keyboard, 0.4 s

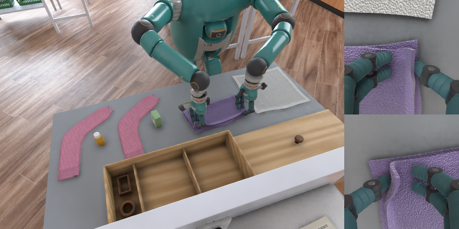R 74 739 591, 0 100 0, -31 0 95, 26, tips 0 -22 145, 12 21 147, -12 20 146. L 289 742 661, -2 100 -1, 30 0 -95, 25, tips 0 22 145, 12 -20 146, -12 -20 146. Base. Camera 767, -4 75 65, 100 5 0

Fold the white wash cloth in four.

R> d1 r4 s2 z7 thumb 0 1 0 middle 0 -1 0 L> r4 s2 z6 thumb 0 -3 -1 index 0 1 1 middle 0 3 0
